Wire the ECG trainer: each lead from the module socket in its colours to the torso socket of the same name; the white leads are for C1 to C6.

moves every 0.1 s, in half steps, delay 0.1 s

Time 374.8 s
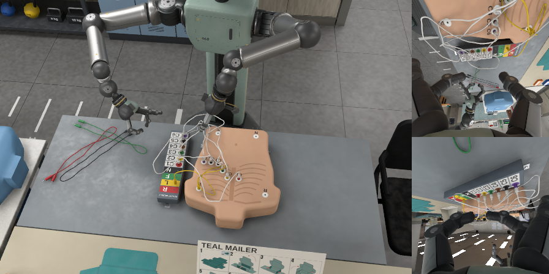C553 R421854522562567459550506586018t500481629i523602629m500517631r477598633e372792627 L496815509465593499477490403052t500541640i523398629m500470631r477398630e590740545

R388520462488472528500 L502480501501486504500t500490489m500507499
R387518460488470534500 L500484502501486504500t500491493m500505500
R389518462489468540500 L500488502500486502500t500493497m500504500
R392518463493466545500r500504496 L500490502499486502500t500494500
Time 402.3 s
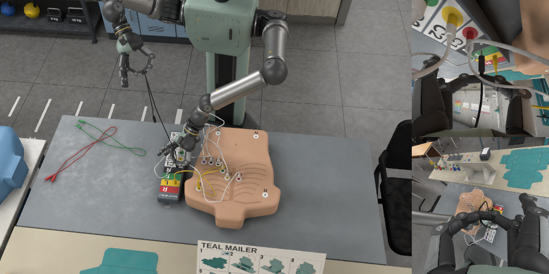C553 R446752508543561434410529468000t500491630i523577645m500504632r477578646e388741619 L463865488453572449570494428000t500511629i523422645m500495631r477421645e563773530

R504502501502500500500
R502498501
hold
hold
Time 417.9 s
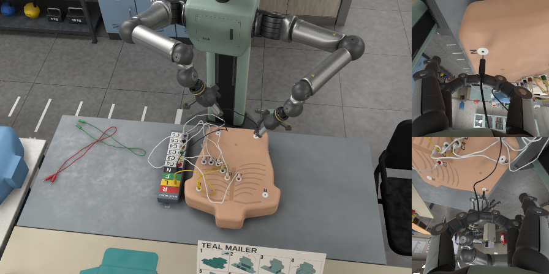C553 R512809515551586505470512595000t500490630i523577645m500504633r477578646e427754570 L551854525446582519470503405001t500512629i523422645m500493631r477413641e642775566

R499502504 L501502504
R499506504 L503504503
R499510502 L501506504
R499510502 L500506502
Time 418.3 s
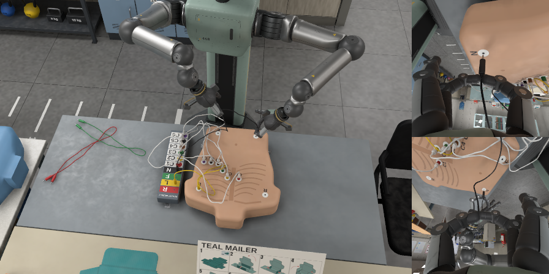C553 R512811515551586505470512595000t500490630i523577645m500504633r477578646e427755570 L552855526446582519470503405001t500512629i523422645m500493631r477413641e642776566

R497510503 L499506502
R497510503 L499506502
R499508502 L499506502
L499506502
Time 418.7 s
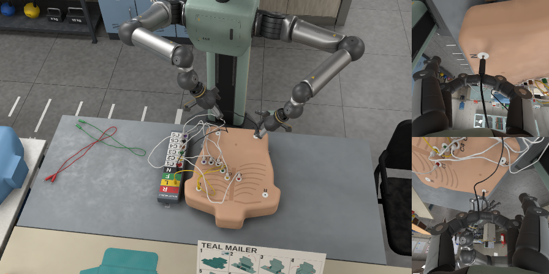C553 R512813515551586505470512595000t500490630i523577645m500504633r477578646e426756570 L552856526446582519470502405001t500512629i523422645m500493631r477413641e642776565

R499500502
hold
R499498502 L499498502
hold
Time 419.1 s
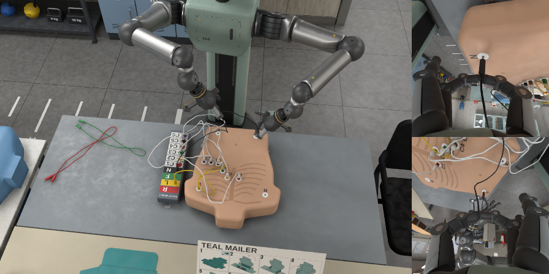C553 R512813515551586505470512595000t500490630i523577645m500504633r477578646e426756570 L552857526446582519470503405001t500512629i523422645m500493631r477413641e642776565

hold
hold
hold
hold
L500500502t500482486i500499499m500527477
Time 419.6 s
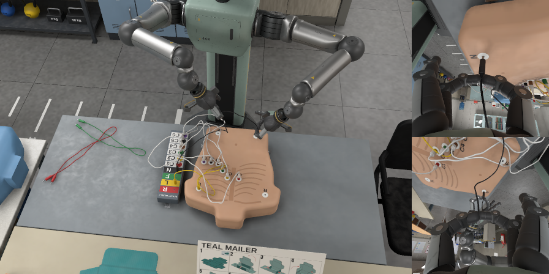C553 R512813515551586505470512595000t500490630i523577645m500504633r477578646e426756570 L552857526446582519470503405001t500512629i523422645m500493631r477413641e642776565

L500504502t500477481m500533467
L499508502t500476480i500500499m500534466
L499512504e501514496
L499512504i500501500
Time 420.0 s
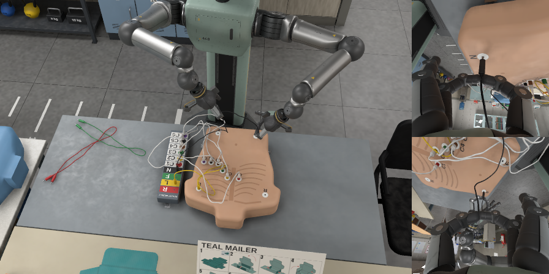C553 R512813515551586505470512595000t500490630i523577645m500504633r477578646e426756570 L552857526446582519470502405001t500511629i523422645m500493631r477413641e642777565

L501514504m500535465
L499516504
L499520504
L501522504
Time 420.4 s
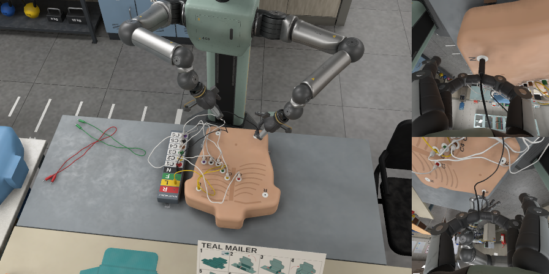C553 R512813515551586505470512595000t500490630i523577645m500504633r477578646e427756570 L552859525445582519470502405001t500511629i523422644m500493631r477413641e642778565

L499520504
L501524504
L501528504
L501532504
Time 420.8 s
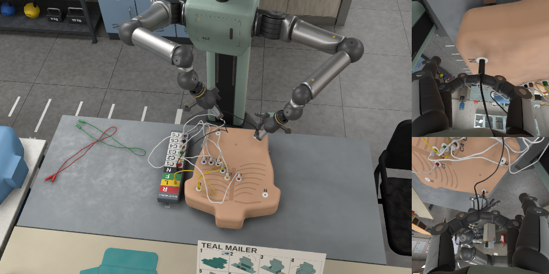C553 R512813515551586505470512595000t500490630i523577645m500504633r477578646e427756570 L551859525445582518470501405001t500511629i523422644m500492631r477413641e642779565

L500500502502500500500
hold
hold
hold
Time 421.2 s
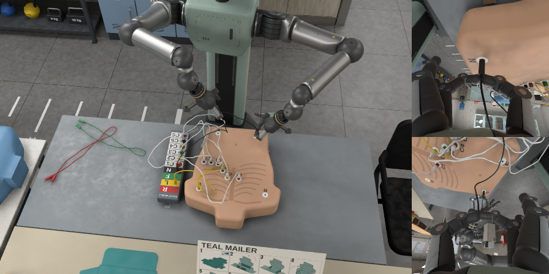C553 R512814515551586506470512595000t500490630i523577645m500504633r477578646e427756570 L552859525445581519470502405001t500511629i523422644m500493631r477413641e642779565

hold
hold
L499498502
hold
Lt500475479
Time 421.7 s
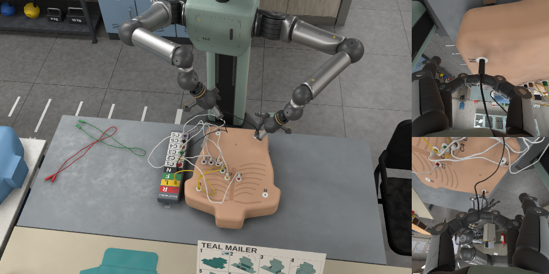C553 R512813515551586505470512595000t500490630i523577645m500504633r477578646e427756570 L552859525445581519470502405000t500511630i523422644m500493632r477413641e642779565

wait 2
Lt500478482i500497499m500532469r500497498
Lt500489490i500490495m500518485r500492494
Lt500501497i500483491m500499496r500487490
Lt500505499i500481488m500493499
Lt500506499i500484489m500491499
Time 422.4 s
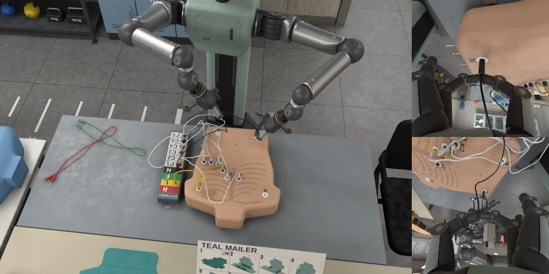C553 R512813515551586505470512595000t500490630i523577645m500504633r477578646e426756570 L552859525445581519470502405001t500512629i523410639m500492630r477406637e642779565

Lt500506500i500490492m500491501r500493494
Lt500503501m500496501r500496496
Lt500501500m500500501r500496496
R497508497500498502500 L502490501t500503500m500498500
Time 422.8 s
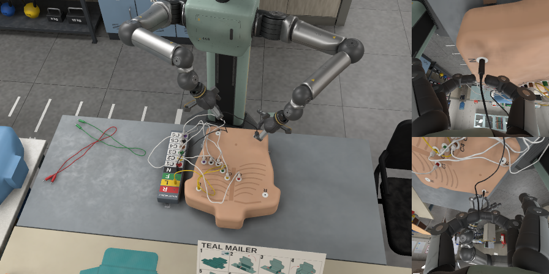C553 R512813515551586505470512595000t500490630i523577645m500504633r477578646e426756570 L552859525445581519470502405015t500517629i523398630m500484630r477400631e642779565

R495520489499496504500 L510476500t500504500m500497500r500497498
R496530476498494507500 L516456498501500498500
R493538463497490511500 L519432493r500496497
R491550455496486516500t500508495i500501500m500487491 L512412491500500500500r500498498
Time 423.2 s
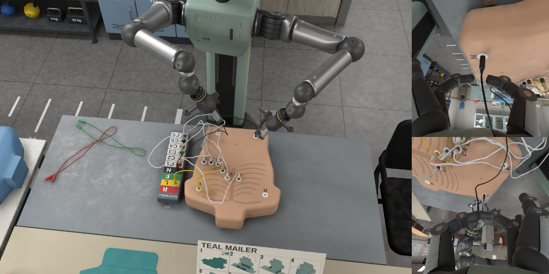C553 R512819510547588507466511593000t500490630i523577645m500504633r477578646e434756567 L554852525446582519470503405020t500520629i523398629m500482631r477399630e643777567

R491564449495482520500t500509494m500485489 L502400491
R493560454493482520500t500511493m500483487 L490414494
R495536470492484518500t500512492m500481486 L485450499r500498498
R494502485495488514500t500511493i500499500m500483487 L486474503
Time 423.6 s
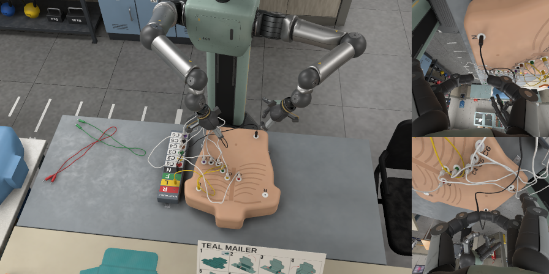C553 R510832500533594509452509587000t500491630i523578645m500503633r477578646e453757563 L555834522446582519470502405022t500521629i523398629m500481631r477399631e642772567

R497462497t500507495m500488491
R499456504499500502500t500502500i500502499m500494497r500503498
R497474505t500482512i500513493m500517511r500512493
R497488503t500456516i500523486m500545515r500522486
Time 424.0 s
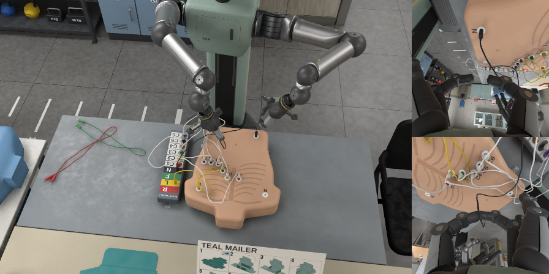C553 R510826499529595508449508585000t500490631i523578645m500504633r477579645e459753565 L554832523446582519470503405022t500521629i523398629m500481631r477399631e642772567

R497488503t500450513m500554512
R497484505m500543504r500515489
R495480505i500507494 L499498502
R493478504m500509499e508486506
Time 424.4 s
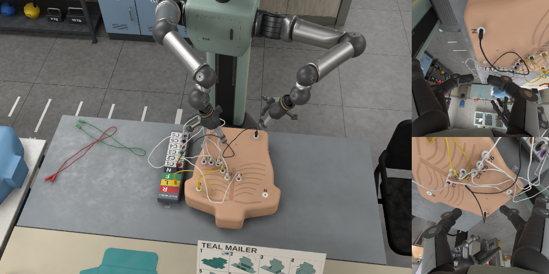C553 R509823498529595508449508585091t500445646i523599632m500554647r477600632e460751566 L554832522446582519470503405022t500521629i523398629m500481631r477399631e642772567

R493478504e506484509
R495478503r500501499 Le498494499
R495482503
R497486503
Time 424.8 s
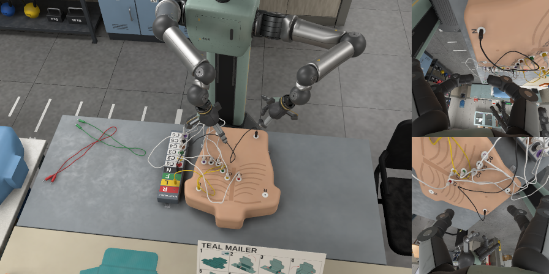C553 R508818498528595508449508585102t500440645i523603629m500559647r477602629e461748567 L554832522446582519470503405022t500521629i523398629m500481631r477399631e642771567

hold
hold
hold
hold
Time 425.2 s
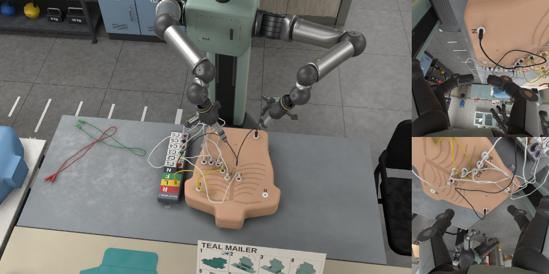C553 R508818498528596508449508585102t500439645i523603629m500559647r477602629e461747568 L554832522446582519470503405022t500521629i523398629m500481631r477399631e642771567

hold
R500500506
hold
hold
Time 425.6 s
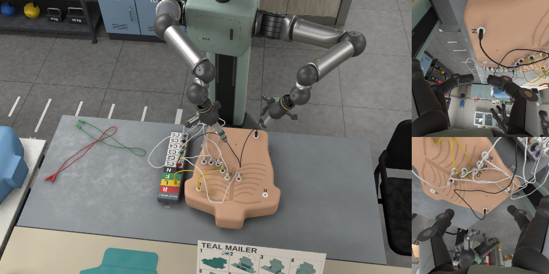C553 R508818498528595509449508585102t500439645i523603629m500559647r477602629e461747568 L554832522446582519470503405022t500521629i523398629m500481631r477399631e642771567

R497496503498498499500t500501500
R491480504494494493500t500504500m500496500
R481462507488488486500t500508500m500493500
R471452509483482480500t500510500m500489500
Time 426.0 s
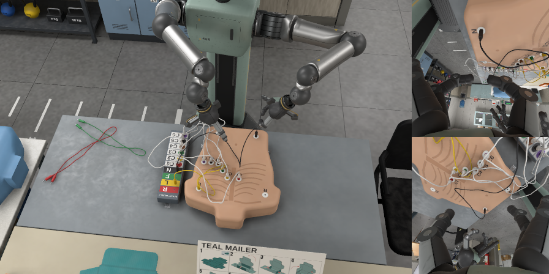C553 R507814498533594506445514582097t500442645i523603629m500557647r477602629e454745569 L554832522446582519470503405022t500521629i523398629m500481631r477399631e642771567

R464452511475476475500t500510500m500488500
R454462515468470471500m500488497
R445472520464468470500t500505500m500488492
R438488524460466473500t500505499m500488488
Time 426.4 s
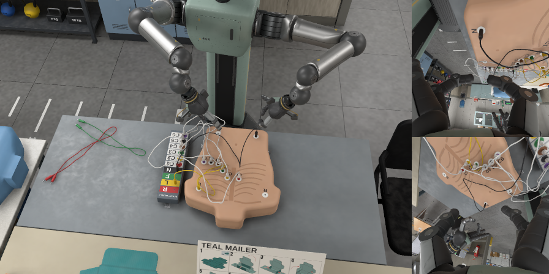C553 R499806500549587495436540566076t500450645i523603629m500544645r477602629e424746576 L554832522446582519470503405022t500521629i523398629m500481631r477399631e642771567

R436502526455466478500t500507496m500489487
R429516530453466485500t500508493m500490491 L500498502
R424528535452466491500t500509490m500490495
R419544539451466504500t500509487m500490498
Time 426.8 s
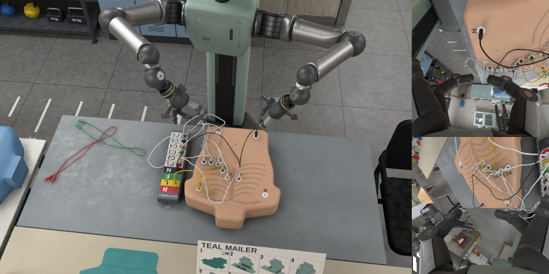C553 R485807505564575482431566530054t500458641i523603629m500530632r477602629e398755590 L554832522446582519470503405022t500521629i523398629m500481631r477399631e642771567

R418552537454466515500t500510489m500490499
R422560536459466527500t500508493m500495500
R429568536466468537500t500507497m500495500 L500498502
R438568532474470544500t500506500
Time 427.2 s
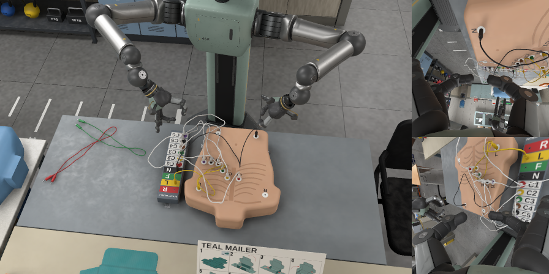C553 R467820512559576472420559490033t500469628i523603629m500520630r477602629e388758602 L553832523446582519470503405022t500521629i523398629m500481631r477399631e642771567

R445566528483472549500t500506501m500497500
R454566524491472554500t500507501
R466562519495474555500e543460465 L500498502
R477554514500476549500t500505500e552462454
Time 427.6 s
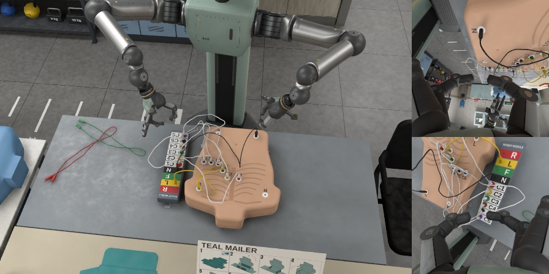C553 R456835518534590473409524465024t500476629i523603629m500517631r477602629e392752599 L553832522446582519470503405022t500521629i523398629m500481631r477399631e642771567

R486546512503480545500t500504500e557470449
R495536505504486534500t500500499i500499500m500497499e554482452
R501526504504488524500t500503497i500497503m500492496r500497503e548488459
R500514502503494514500t500502500i500501500m500501500r500501500
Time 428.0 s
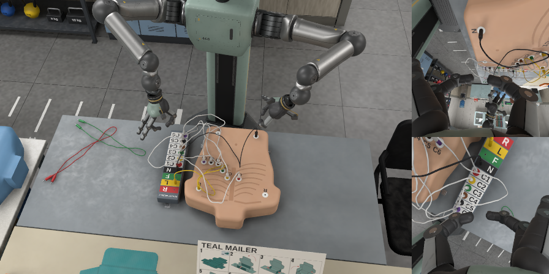C553 R453845519510597477412498452019t500479629i523602630m500516630r477602629e403747590 L554832522446582519470503405022t500521629i523398629m500481631r477399631e642771567

R500504502m500502501
R499500504i500501499r500501499
Rm500502501
Rr500501499
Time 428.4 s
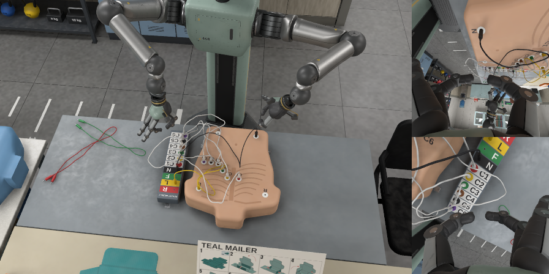C553 R453846519506597479413495451018t500481629i523602630m500517630r477601631e405746589 L554832522446582519470503405022t500521629i523398629m500481631r477399631e642771567

hold
R500498500i500502498r500503497
R502498500
hold
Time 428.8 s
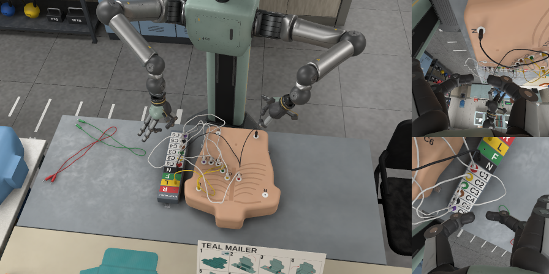C553 R453846519506597479413495451018t500481629i523601631m500517630r477601631e405746589 L554832522446582519470503405022t500521629i523398629m500481631r477399631e642771567

R499498502
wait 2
B500498501
B499491505
B498481511
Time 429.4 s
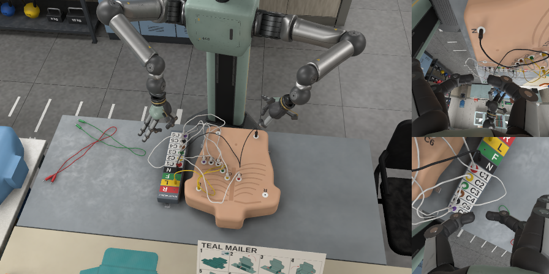C553 R453846519506597479413495451018t500481629i523601631m500517630r477601631e404746589 L554832523446582519470503405022t500521629i523398629m500481631r477399631e641771568

B497470518
B496460523
B495453527
B494446530
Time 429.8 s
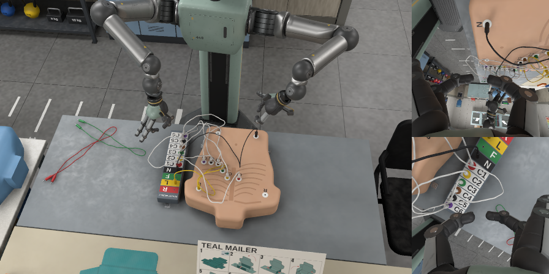C553 R447846520507597479416495446018t500481629i523601631m500517630r477601631e392746587 L547832530445582516476503403022t500521629i523398629m500481631r477399631e631771582

B494441534
B494436537
B494435538
B494434538
